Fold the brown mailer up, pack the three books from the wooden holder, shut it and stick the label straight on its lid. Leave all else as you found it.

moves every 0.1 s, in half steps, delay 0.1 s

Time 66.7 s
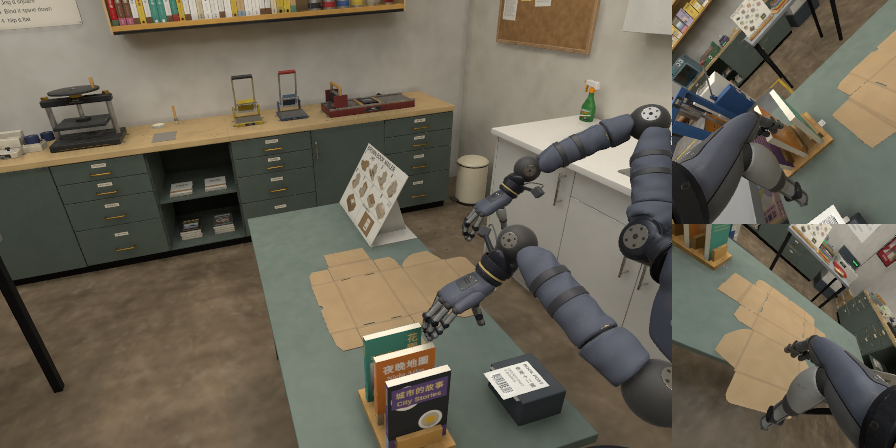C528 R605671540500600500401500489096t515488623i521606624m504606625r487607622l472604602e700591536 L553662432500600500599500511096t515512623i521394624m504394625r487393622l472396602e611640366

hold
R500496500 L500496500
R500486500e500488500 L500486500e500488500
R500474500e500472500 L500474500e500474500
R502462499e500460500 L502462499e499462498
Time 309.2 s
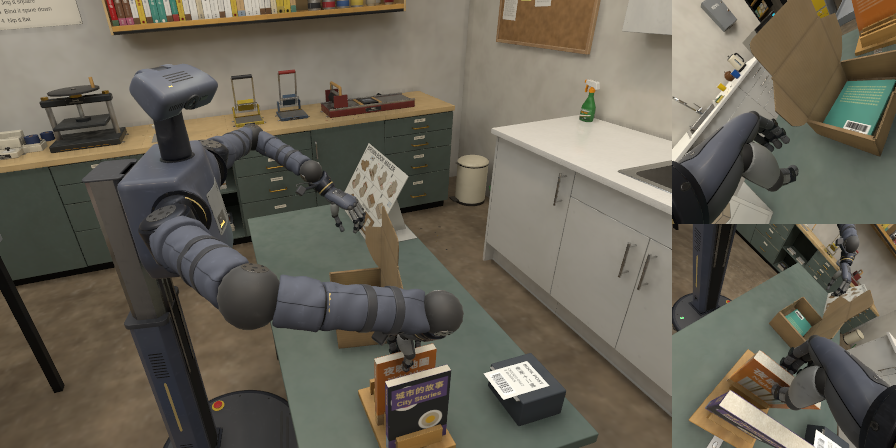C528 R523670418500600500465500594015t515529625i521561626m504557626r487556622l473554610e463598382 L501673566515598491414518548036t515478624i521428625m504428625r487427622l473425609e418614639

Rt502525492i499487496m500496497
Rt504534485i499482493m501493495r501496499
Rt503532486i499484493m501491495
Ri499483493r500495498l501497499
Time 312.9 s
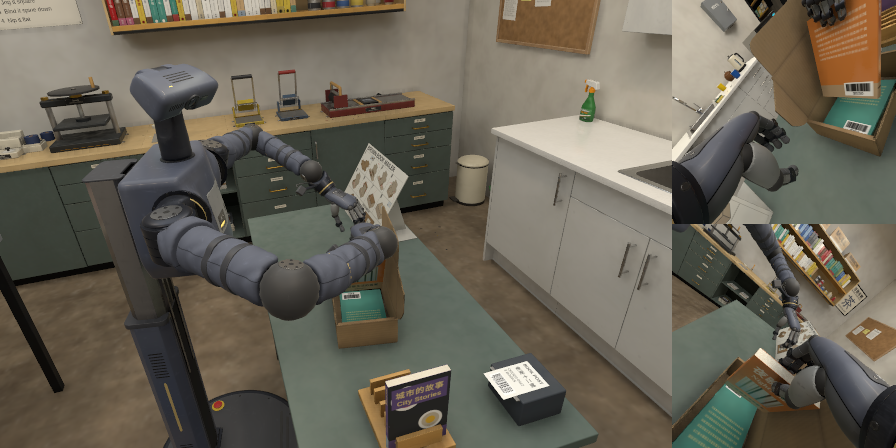C528 R506658501496589546481454587010t516532624i523558626m504556625r488555621l473554609e475608394 L501673566515598491414518548036t515478624i521428625m504428625r487427622l473425609e418614639

R499586498534500503500
R500582493529500501500
R500572488524500502500
R500562484517500501500
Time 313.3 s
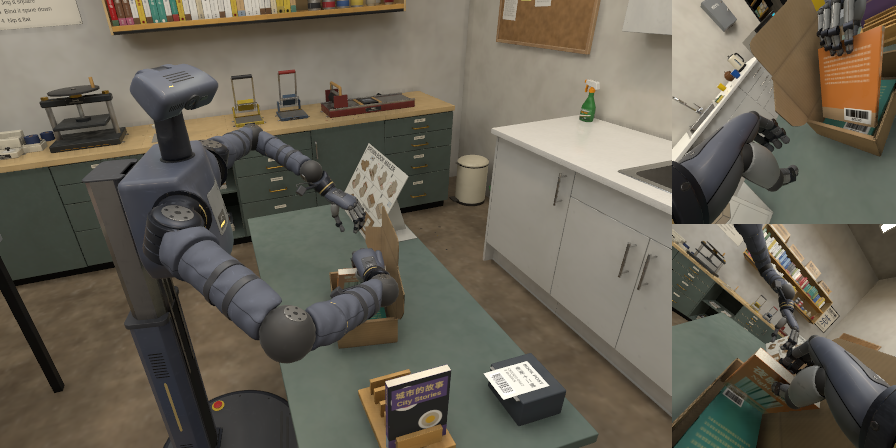C528 R506675502494575566483434574010t516532624i523558626m504556625r488555622l473554609e471630395 L501673566515598491414518548036t515478624i521428625m504428625r487427622l473425609e418614639

R500554477506500499500
R501550471492500498500
R502540476486500499500t499517495i498491497m500496498r500498499
R502524487487502501500t500501500i500501501m500501501r500501501
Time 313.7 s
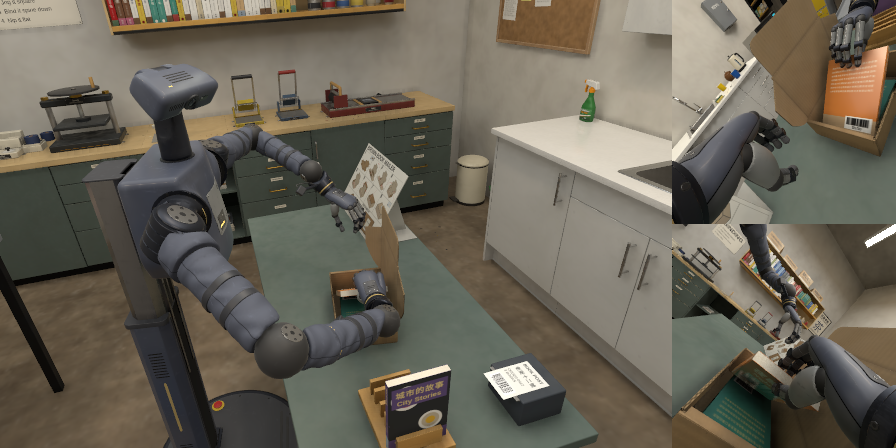C528 R507687498494571570483430570010t516531625i523557625m504555625r488553621l474553609e468639395 L501673566515598491414518548036t515478624i521428625m504428625r487427622l473425609e418614639

R501514495490504503500t500500499i500503501m500503501r500503501l500502500
R501508497492504502500i501502500r500503501l500503500
R501504497492504502500t500503499r500502500
R500502496495504503500t500501500i500502500m500502500r500503500l500503500
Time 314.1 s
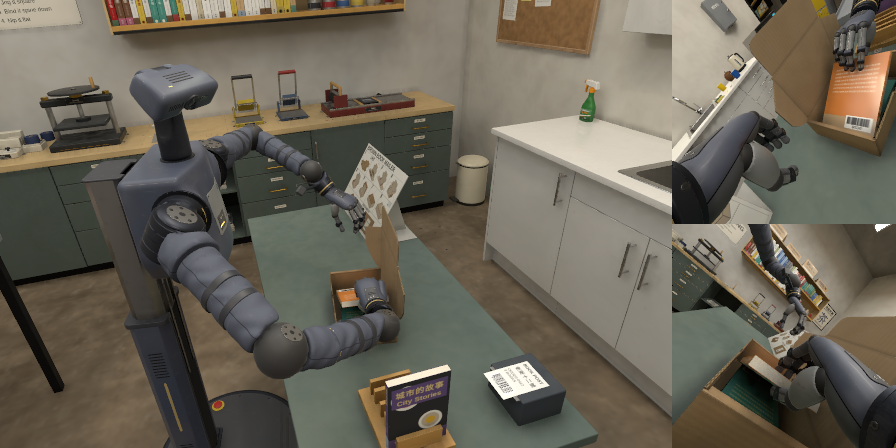C528 R507691495494575565486435574017t516527625i523560626m504558626r488556622l474555609e468638395 L501673566515598491414518548036t515478624i521428625m504428625r487427622l473425609e418614639

R500504496495504503500t500498500i500507500m500508500r500508500l500507500
R500504496495504503500t500499499i499507499m500508499r500508500l500508500
R501504497495504503500t499498499i498506499m500507499r500509500l499511501
R501504497494504501500i498503500m500503500l499509501
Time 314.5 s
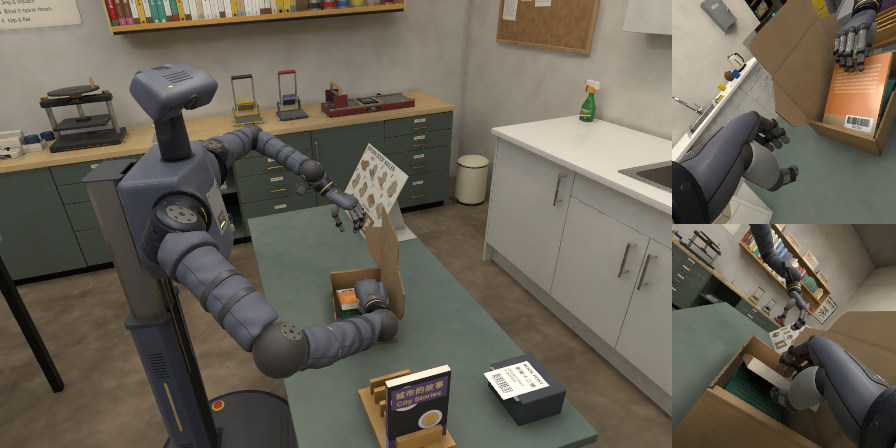C528 R507692494494578563490437577025t516525625i523565626m504565625r488563622l474562609e468637394 L501673566515598491414518548036t515478624i521428625m504428625r487427622l473425609e418614639

R501504497491504501500t499497500i499504501m500504501r500506500l499508500
R501504497488502500500i499503500
R500502500487500501500t500495500i500504500m500505500r500505500l500505500
R499502503484500500500t500496500i500503500e515470502
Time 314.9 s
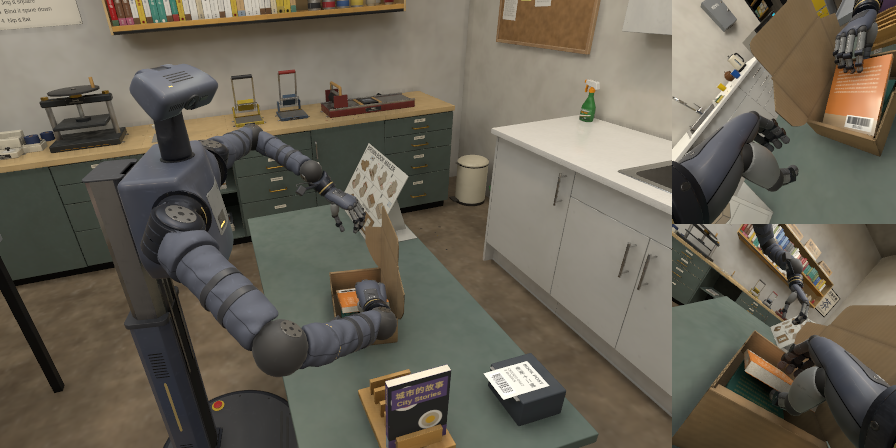C528 R507693494495581558492442581034t515521624i521570626m504570626r488571622l473572609e468635393 L501673566515598491414518548036t515478624i521428625m504428625r487427622l473425609e418614639

R499502503483500499500t500494500i500505500m500505500r500505500l500505500
R499502503483500499500
R499502503483500499500t500495500i500505500m500505500r500505500l500505500
R501504502480500498500
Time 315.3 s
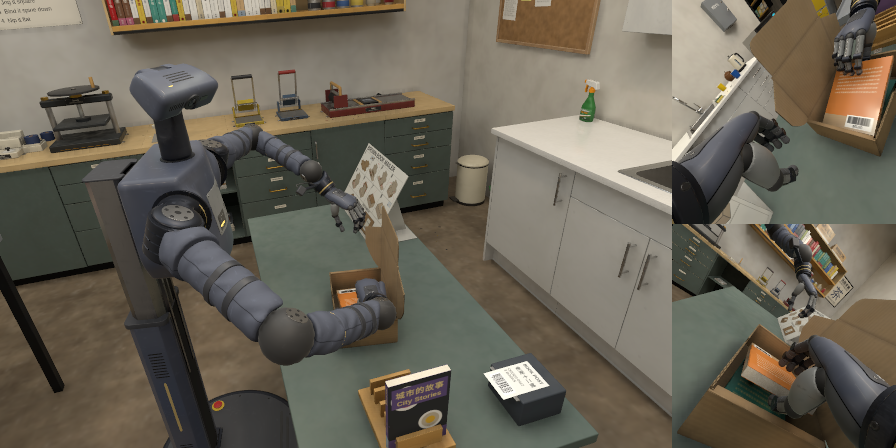C528 R507694494495588548492452587047t515513624i521575625m504575626r487576622l473577609e472629394 L501673566515598491414518548036t515478624i521428625m504428625r487427622l473425609e418614639

R499504503480500498500t501496500i500505500m500505500r500505500l500505500
R499504503480500498500
R499506503480500498500t500499500i500505500m500505500r500505500l500504500
R500506504480500498500l500503500
